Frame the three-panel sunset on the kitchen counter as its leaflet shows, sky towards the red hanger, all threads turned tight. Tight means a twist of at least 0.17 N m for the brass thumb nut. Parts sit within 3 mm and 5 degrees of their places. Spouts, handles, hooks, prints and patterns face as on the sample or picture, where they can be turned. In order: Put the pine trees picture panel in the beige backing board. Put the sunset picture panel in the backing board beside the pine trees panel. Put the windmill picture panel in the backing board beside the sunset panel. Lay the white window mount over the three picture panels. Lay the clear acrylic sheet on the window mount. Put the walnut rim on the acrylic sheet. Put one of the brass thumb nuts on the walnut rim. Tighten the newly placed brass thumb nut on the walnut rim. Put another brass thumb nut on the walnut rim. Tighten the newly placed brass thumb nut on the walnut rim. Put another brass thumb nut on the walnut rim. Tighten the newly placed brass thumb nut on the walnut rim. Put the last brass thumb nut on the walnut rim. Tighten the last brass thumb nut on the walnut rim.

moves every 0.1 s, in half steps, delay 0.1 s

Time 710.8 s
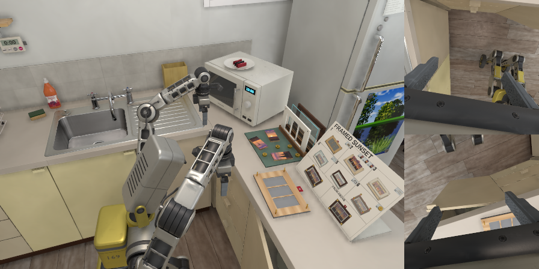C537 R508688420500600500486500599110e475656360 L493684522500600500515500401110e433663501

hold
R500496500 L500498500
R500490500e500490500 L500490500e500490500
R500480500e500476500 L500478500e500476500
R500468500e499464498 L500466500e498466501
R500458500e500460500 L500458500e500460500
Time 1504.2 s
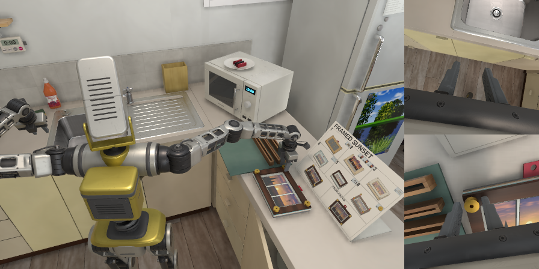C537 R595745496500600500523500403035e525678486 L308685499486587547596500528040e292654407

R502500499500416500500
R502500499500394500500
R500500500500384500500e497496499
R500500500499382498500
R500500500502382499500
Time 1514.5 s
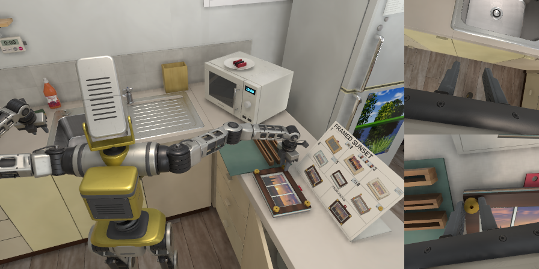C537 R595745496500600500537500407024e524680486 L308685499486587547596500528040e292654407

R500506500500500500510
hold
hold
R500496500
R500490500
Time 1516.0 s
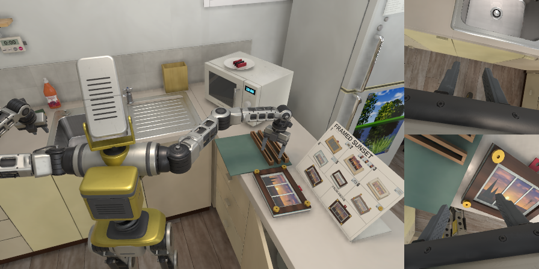C537 R574721499484597484582505444080e513669497 L308685499486587547596500528040e292654407

R425472532501426522500e439486531
R427482538505426522500e441478525
R430492545508426523500e447468518
R434498548511428521500e452476516
R439506550514428522500e453488512
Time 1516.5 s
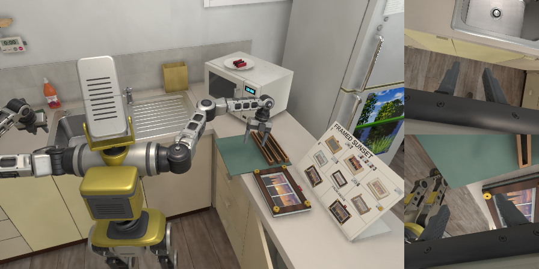C537 R554715509479594475597524510080e497662505 L308685499486587547596500528040e292654407

R440514552516428522500e455496511
R442522553519428518500e455496511
R442532551522428517500e452498510
R442538547523428514500e445504509
R442544542525428509500e438502507
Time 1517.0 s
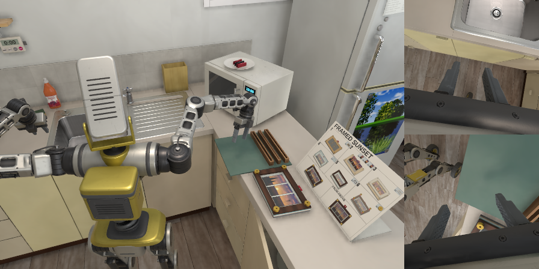C537 R538721523480595477563530572080e484660508 L308685499486587547596500528040e292654407

R441552534527430502500e426502506
R439558524526432495500e411506501
R438562512525434487500e398514496
R442562501524438481500e394512487
R449554494519448479500
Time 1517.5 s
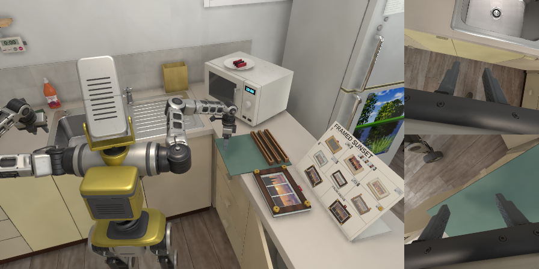C537 R521736530495600492506509599080e462662509 L308685499486587547596500528040e292654407

R460542489515460478500
R474528490510474483500e449492483
R483518492506486489500e478476490
R492506497502494495500e496476495
R497502499
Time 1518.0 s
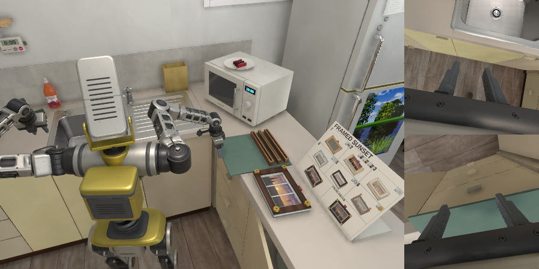C537 R513745528511599503479499598080e444662505 L308685499486587547596500527040e292654407

hold
hold
R500508500
R502516499e508500503
R502528499500498500500e518494505
R503534501e516502506
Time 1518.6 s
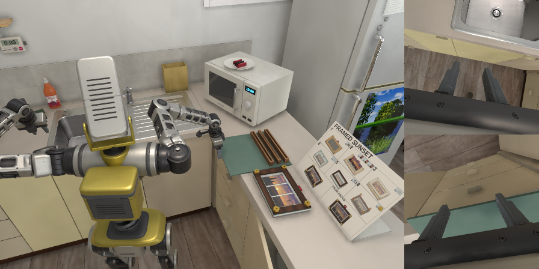C537 R513747528511599503478500598080e445661505 L308685499486587547596500527040e292654407

R506530499
R512520502
R517508504
R522502506
R527500506
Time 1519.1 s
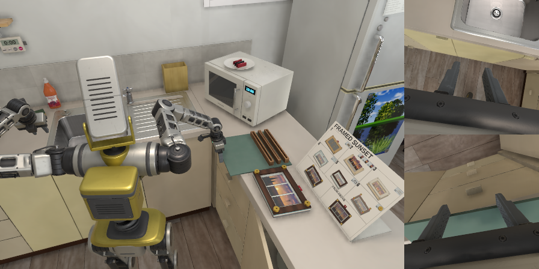C537 R515753528511599503478500597080e449663507 L308685499486587547596500527040e292654407

R533498510
R540498513
R545498513
R547500513
R545500513
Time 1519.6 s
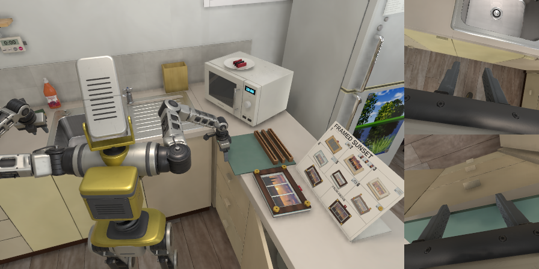C537 R523753530510599503477500597080e457665508 L308685499486587547596500527040e292654407

R545498513
R547498513
R545498513501498497500
R546500515
R546498515
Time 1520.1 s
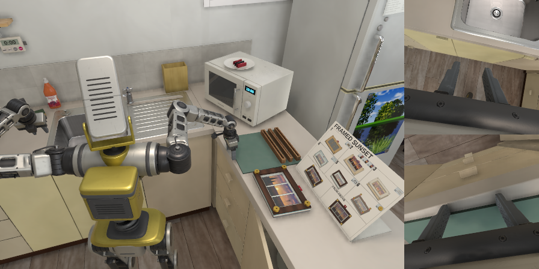C537 R533753533510599503477500597080e466668510 L308685499486587547596500527040e292654407

R547498513
R547500513
R547500513
R545500513
R545500513
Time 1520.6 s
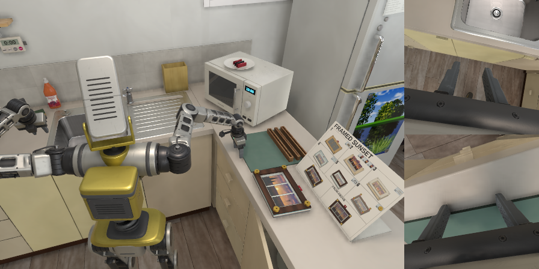C537 R544753537510599503477500597080e476671510 L308685499486587547596500527040e292654407

R545498513
R547500513
R547500513
R545498513
R543498514501498497500
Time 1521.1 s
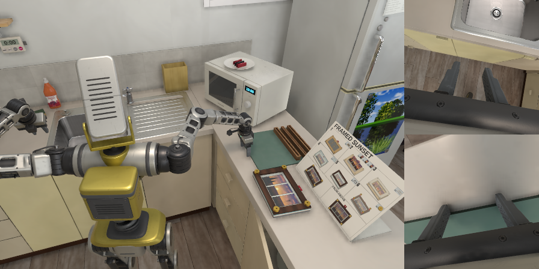C537 R554753540510599503477500597080e487675508 L308685499486587547596500527040e292654407

R542498512
R536500508
R527500506
hold
hold
